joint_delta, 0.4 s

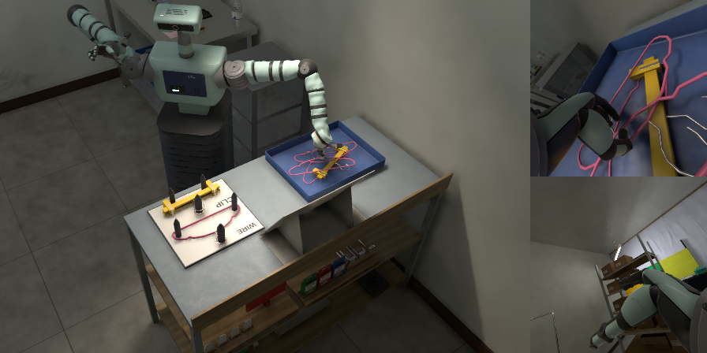R joints 25 133 24 140 -164 66 -23, 407 -178 1411, 80 60 -6, 54 -67 51, 81, tips 13 -10 103, 18 89 104, 3 90 105. L joints 81 109 -128 90 -95 81 -26, 176 638 847, 10 11 -99, 98 18 12, 8, tips 14 -25 91, 15 -54 92, 5 -37 62. Torso joints 251. Base. Camera 1881 590 2349, -71 -9 -69, -14 99 2

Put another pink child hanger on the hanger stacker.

L493493497498510484507500t500500500i499500500m500500500
